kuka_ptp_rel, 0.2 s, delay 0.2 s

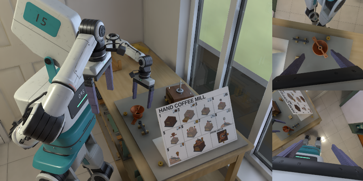R joints 133 23 -74 93 -45 115 -94, 293 -83 484, 0 0 -100, 0 -100 0, 128. L joints 101 89 -105 125 97 -85 -85, 309 349 125, -8 -15 -99, -85 52 -1, 116. Torso joints 375. Base. Camera 615 -675 1001, -25 76 -60, 96 28 -4

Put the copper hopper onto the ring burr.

L: PTP_REL {A1 -0.01, A2 -0.25, A3 0.04, A4 -0.16, A5 0.21, A6 -0.12, A7 -0.30}
